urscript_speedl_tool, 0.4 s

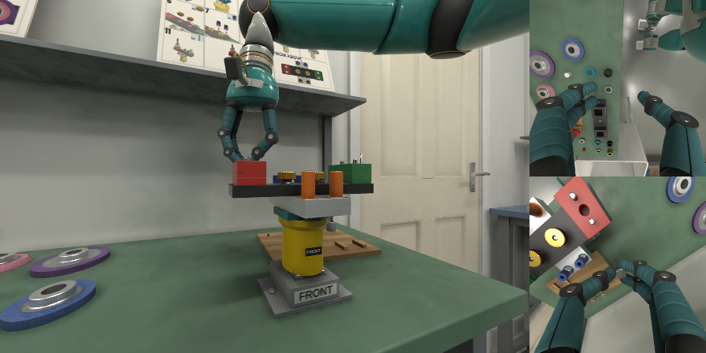R -32 -31 309, -10 99 3, -96 -11 26, 4, tips 0 -10 145, 12 11 146, -12 10 146. L -264 -75 53, 1 100 1, 28 1 -96, 56, tips 0 37 146, 12 -36 147, -12 -36 147. Base. Head -18 0. Camera 160, 0 0 100, 100 0 0

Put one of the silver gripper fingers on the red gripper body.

speedl(in_tool([0.111, -0.006, -0.117, -0.01, 0.01, -0.08]), a=5) # right
rq_move(255) # right
set_thumb([0.000, 0.000, 0.000]) # right
set_index([0.000, 0.000, 0.000]) # right
set_middle([0.000, 0.000, 0.000]) # right
speedl(in_tool([0.000, 0.000, 0.000, 0.00, 0.00, 0.00]), a=5) # left
rq_move(141) # left
set_thumb([0.000, 0.000, 0.000]) # left
set_index([0.000, 0.000, 0.000]) # left
set_middle([0.000, 0.000, 0.000]) # left
set_base([0.000, 0.000, 0.000])
set_head([0.00, 0.00])
